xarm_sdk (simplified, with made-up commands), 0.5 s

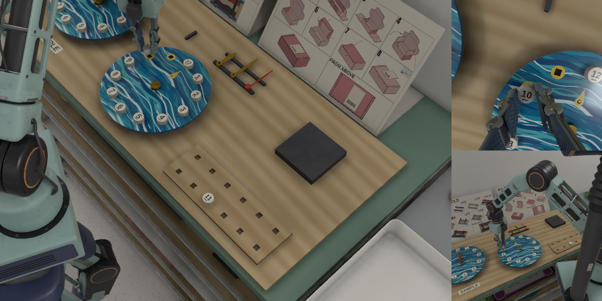R 375 435 85, 0 -1 -100, 81 -59 1, 24. Base. Camera 187 -651 1192, 20 53 -83, 94 -35 0
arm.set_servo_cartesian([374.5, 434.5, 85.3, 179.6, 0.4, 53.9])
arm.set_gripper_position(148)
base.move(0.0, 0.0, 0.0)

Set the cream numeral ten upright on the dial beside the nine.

arm.set_servo_cartesian([374.9, 433.3, 76.7, 179.8, 0.2, 53.9])
arm.set_gripper_position(0)
base.move(0.1, 0.1, 0.0)
